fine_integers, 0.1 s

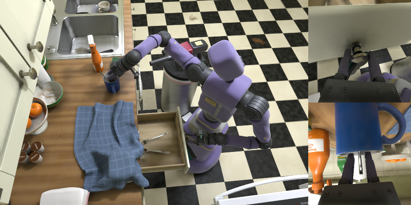R 352 -491 293, 49 -52 -70, 72 69 0, 20. L 264 -24 31, 40 -80 -44, -89 -45 0, 32. Camera 740 97 1155, -41 -31 -86, -64 77 2
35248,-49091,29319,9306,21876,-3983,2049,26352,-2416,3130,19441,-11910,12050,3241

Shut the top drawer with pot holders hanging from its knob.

34275,-48113,31174,9301,21869,-3981,2349,26443,-2494,3084,19459,-11918,12049,17
